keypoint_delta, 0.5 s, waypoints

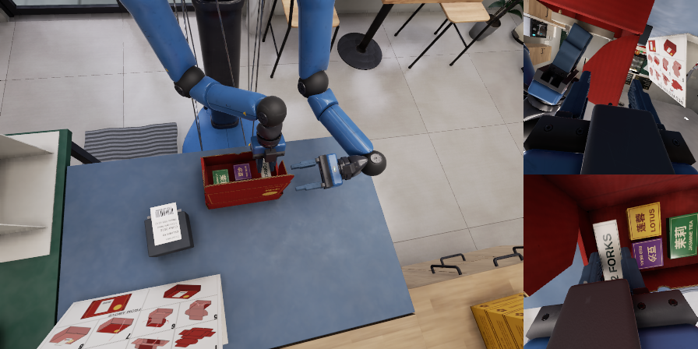R 95 731 272, 5 95 -31, -99 0 -17, 30. L 185 679 223, -96 24 -16, 18 11 -98, 56. Base. Camera 843, 11 94 32, 99 -11 0

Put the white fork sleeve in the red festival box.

R499541502495497493509499499 L499498501500501500500502501 B500500500
